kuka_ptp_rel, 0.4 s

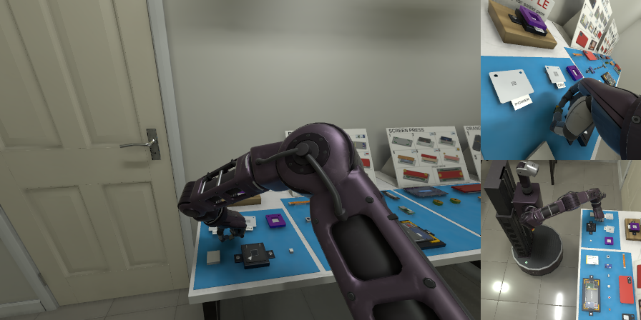R joints 127 0 -136 88 106 -79 133, 526 -47 23, 0 0 -100, 43 -90 0, 5, tips 15 25 91, 15 49 92, 6 37 55, -8 34 49, -18 34 44. Torso joints 448. Base. Camera 143 -15 408, 93 -14 -35, -15 -99 0

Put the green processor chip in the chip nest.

PTP_REL {A1 3.18, A2 4.22, A3 -0.18, A4 8.85, A5 -7.36, A6 7.87, A7 -6.42}
GRIP(0.0)
SET_middle({middle_x 0.0, middle_y 1.0, middle_z -0.9})
SET_little({little_x -0.2, little_y 1.0, little_z -0.8})
